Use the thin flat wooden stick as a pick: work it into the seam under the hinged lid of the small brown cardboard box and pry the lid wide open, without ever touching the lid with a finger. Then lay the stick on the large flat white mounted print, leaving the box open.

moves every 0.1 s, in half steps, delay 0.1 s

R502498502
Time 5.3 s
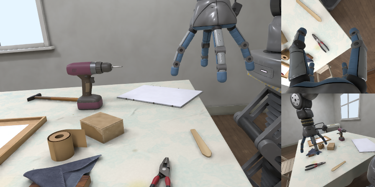C516 R534521361499600500494499400126t500427623i572500623m500572623r428500623e582439403

R502502502
R502514502e500518500
R502530502e500536500
R502544502e500546500
R502546502e500544498
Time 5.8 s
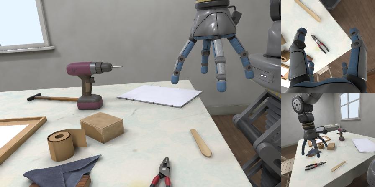C516 R534527361500600500494500400126t500427623i572500623m500572623r428500623e582442403

R502544502e500542498
R502538502e500540500
R502536502e500540500
R502536502e500540500
R502528502e502538500
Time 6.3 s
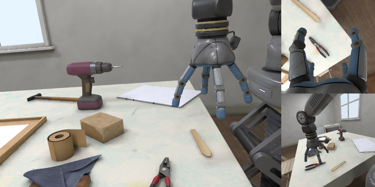C516 R534539361499600500494500400126t500427623i572500623m500572623r428500623e582454403

R502514502e504528502
hold
hold
hold
hold
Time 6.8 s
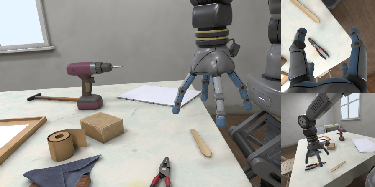C516 R534542361499600500494499400126t500427623i572500623m500572623r428500623e582460403

R502500502t500501500i499500500m500499500r501500500
R504504510500504500500t500512500i488500500m500488500r512500500
R504506522500508500500
R502510532500512500500t500511499i489500499m500489499r511500499
R503514538500514498500t500507499i490500499m500490499r510500499
R503516544500516498500t500506500i489500500m500489500r511500500
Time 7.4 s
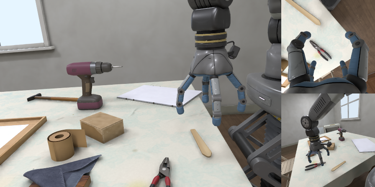C516 R535544365500600500488500401108t500439623i561500624m500561624r439500624e583458405

R503516548502518498500t500505500i488500500m500488500r512500500
R503518550502518498500t500505500i488500500m500488500r512500500
R503518550500518498500t500507500i488500500m500488500r512500500
R503518548500518500500t500508500i488500500m500488500r512500500
R503518548502518500500t500509500i495500500m500495500r505500500
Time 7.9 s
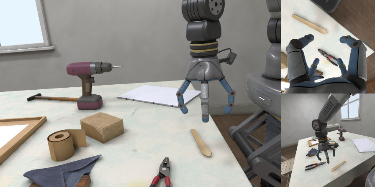C516 R535549377502600500472500404084t500448623i545500623m500545623r455500623e582456410

R503518550502520498500t500509500i495500500m500495500r505500500
R503518550502520498500t500509500i497500500m500497500r503500500
R503518550502518498500t500503500i492500499m500492499r508500499
R503518548502518498500t500514497i476500493m500476493r524500493
R503518548502518498500t500504499i495500499m500495499r505500499
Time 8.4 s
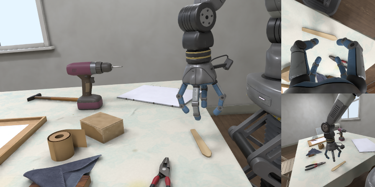C516 R536555390503600501455502410063t500460623i536500623m500536623r464500623e581455415

R503518548502518500500t500515496i485500495m500485495r515500495
R503518548502518500500t500497501i512500503m500512503r488500503
R503520548502518498500t500497502
R503524544502516498500
R503528538502514500500t500497501
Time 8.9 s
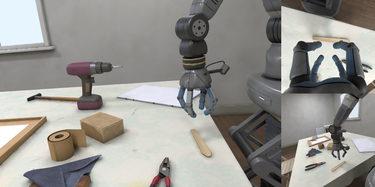C516 R536561403505600502441504420049t500467622i529500622m500529622r471500622e578455419

R504534530502512500500
R504536522500508500500
R502534514500504500500
R502532508500502500500
R502526504
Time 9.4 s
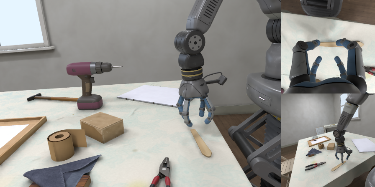C516 R537570410506600502433505426057t500464623i535500623m500535623r465500623e573459421

R502518502
hold
R502500502
hold
hold
hold
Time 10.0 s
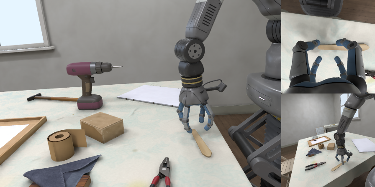C516 R537575411506600502433506426058t500464623i535500623m500535623r465500623e570462420

hold
R502496502
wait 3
R502506502t500505500i495500500m500495500r505500500
R502516504
R500522504t500505500
R500520504t500505500i495500500m500495500r505500500
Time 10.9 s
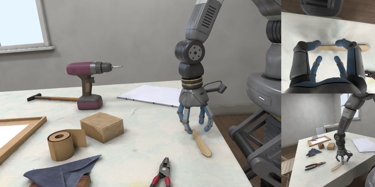C516 R537577411506600502433506426051t500468623i533500623m500533623r467500623e569463420

R502516504t500505500i495500500m500495500r505500500
R502512502t500505500
R502508502t500505500i495500500m500495500r505500500
R502504502t500505500i495500500m500496500r505500500
Rt500505500i495500500
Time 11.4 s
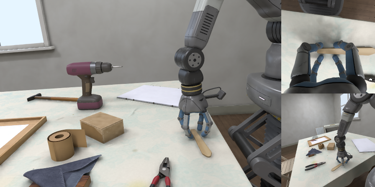C516 R536581411506600502433505426038t500475623i526500623m500526623r474500623e567465420

Rt500505500i495500500m500497501r504500500
Rt500505500i495500500m500497501r504500500
Rt500505500i495500500m500497501r504500501
Rt500505500i495500500m500496501r504500501
Rt500501500i499500500m500501500r501500500
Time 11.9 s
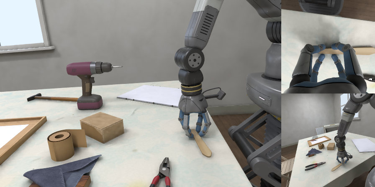C516 R536581411505600502433505426027t500482623i520500623m500522623r479500623e567465420

Rt500506497i491500496m500492497r508500496
Rr508500496
Rt500505497m500492497
Ri494500497
R504500502
R504490502i493500497
R504476502500504500500
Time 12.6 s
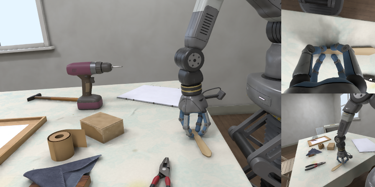C516 R536581411506600502433505426021t500486621i518500622m500521622r481500622e567465420

R504464502500512502500
R502458502500520504500t500504498i491500496m500491496r508500496
R502456500498530506500t500505498i490500495m500490496r510500496
R502458500498536506500t500506497i488500494m500489495r511500495
R498462500498536506500t500507497i487500494m500487495r512500495
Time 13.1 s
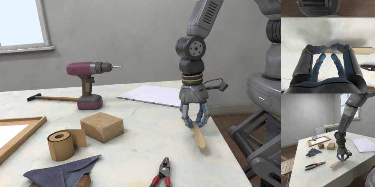C516 R537572411503600501423503436021t500486622i517500622m500520622r482500622e573459422

R494468498498536506500t500508496i486500493m500486494r513500493
R490474496496536506500i484500492m500485493r515500493
R484480494496536506500t500509495i483500491m500484492r516500492
R478484490496536506500t500510494i482500490m500482491r517500491
R476486488494536506500t500511494i481500489m500481490r518500490
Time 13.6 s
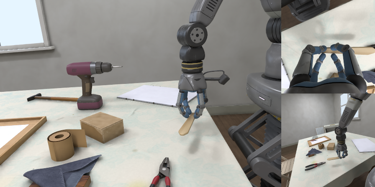C516 R534565410498600498406497466021t500486622i517500622m500520622r482500622e577455423

R474490488494536506500t500512493i480500488m500480489r519500489
R472492488494536506500t500513493i479500488m500479489r521500489
R470494484494538506500i477500487m500478488r522500488
R470496484494536506500t500514492i476500486m500477487r523500487
R468496484492536506500t500515491i475500485m500476486r524500485
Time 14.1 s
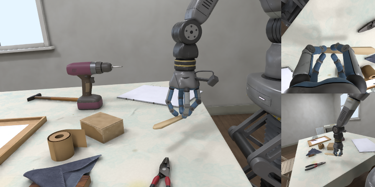C516 R526562406491599494400491501021t500486622i517500622m500520622r482500622e576456422

R468496484492536504500t500516491i474500484m500474485r525500485
R468496486492536504500t500517490i473500483m500473484r526500484
R468496486492536504500t500517489i472500482m500472483r527500482
R470498484490536504500t500518488i471500480m500471481r528500481
R468496484490536504500
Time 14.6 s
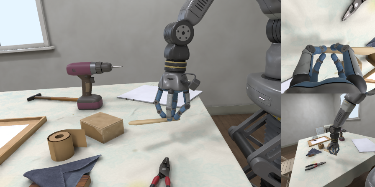C516 R516562401485598491407489535021t500486622i517500622m500520622r482500622e573459421

R468496484490536504500t500520487i469500478m500469479r530500479
R468496484490534504500
R468496484488534504500t500521486i468500476m500468477r532500477
R468496484488536504500t500522485i467500475m500467476r533500476
R468496486488536502500t500522484i466500474m500466475r533500475
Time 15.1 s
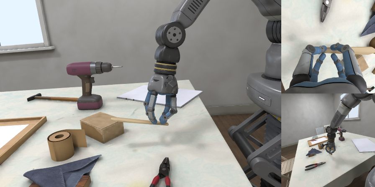C516 R507562396479597488425492565021t500486622i517500622m500520622r482500622e570463419

R468496484488534502500t500523484i465500473m500465474r534500474
R470496484488534502500t500524483i464500472m500464473r535500473
R470496484488534502500t500524482i464500470m500464472r536500471
R468496484486534502500t500525481i463500469m500463470r536500470
R468496484486536502500i462500468m500462470r537500469
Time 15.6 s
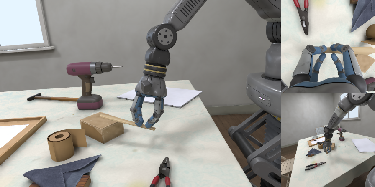C516 R498561391473595485450499587021t500486622i517500622m500520622r482500622e566467417

R470496484486534502500t500526480i462500467m500461468r538500468
R470496482484534502500
R470496482484534502500
R468494482484534502500
R468494482484534500500
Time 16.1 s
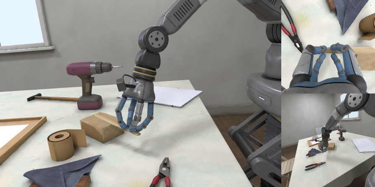C516 R489561386467592482481513597021t500486622i517500622m500520622r482500622e563472415

R470496482484532500500
R472496482484532500500
R472494480482532500500
R472494478482534500500
R472494478482534500500
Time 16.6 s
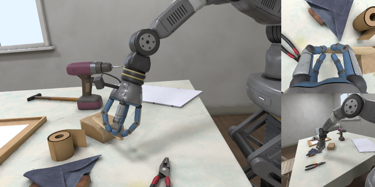C516 R480560380461590479512528595021t500486622i517500622m500520622r482500622e560479413

R474494476482532500500
R474496478480530500500
R472508484480530498500
R472522492484528498500
R476532504490518500500
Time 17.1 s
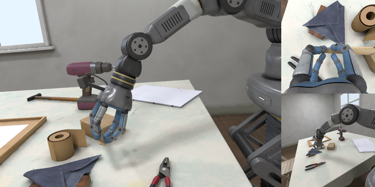C516 R472560374456586476540543581021t500486622i517500622m500520622r482500622e557487411

R484534514
R492522514
hold
hold
hold
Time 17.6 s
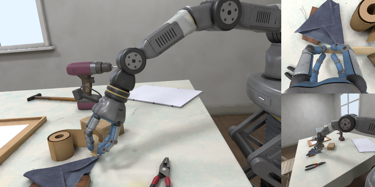C516 R467567375454585475546547576021t500486622i517500622m500520622r482500622e554496411

hold
R500498508504498496500
R500500514506498494500
R504500514504498496500
R508496512
R514480514
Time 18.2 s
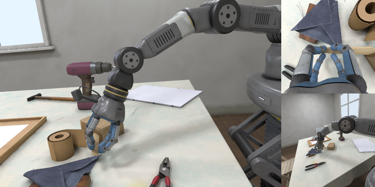C516 R467568378457587477546543578021t500486622i517500622m500520622r482500622e554497412

R516466516
R514464514
R512468512
R510470510
R508468508
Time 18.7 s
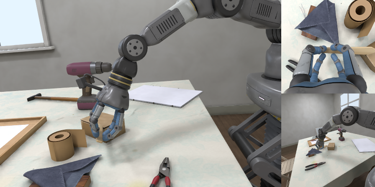C516 R470560381456587477546543578021t500486622i517500622m500520622r482500622e556487414

R506470506
R506474506
R506478506
R506484506
hold
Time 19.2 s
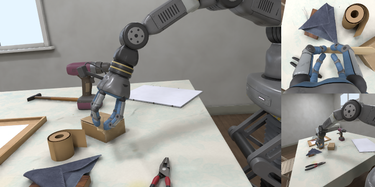C516 R472554382457587477546543578021t500486622i517500622m500520622r482500622e558482415

hold
hold
R494512486502498498500
R488526472506496498500
R490540476506496498500
R494546488506496498500
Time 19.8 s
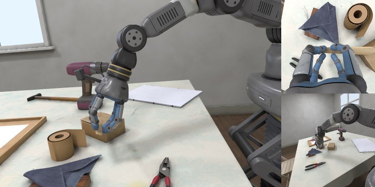C516 R470557379458588479545541579021t500486622i517500622m500520622r482500622e556487413

R496546498506494498500
R496540504
R498524510502498500500
R498506512
R502498512
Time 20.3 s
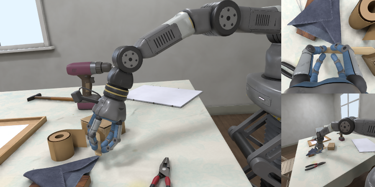C516 R469569378460590481543536583021t500486622i517500622m500520622r482500622e554499411

R508494512
R514480516
R518466518
R516466516
R512474514
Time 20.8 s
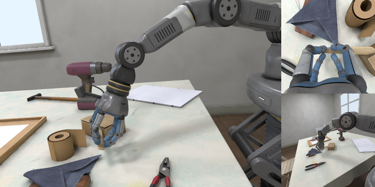C516 R470565382460590481543536583021t500486622i517500622m500520622r482500622e555492413

R508474510
R508470508
R508470506
R508472506
R506480506
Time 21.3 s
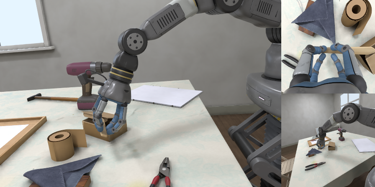C516 R473558384460590481543536583021t500486622i517500622m500520622r482500622e557484415

R504486506
hold
R502494502
hold
hold
R506506494500492500500
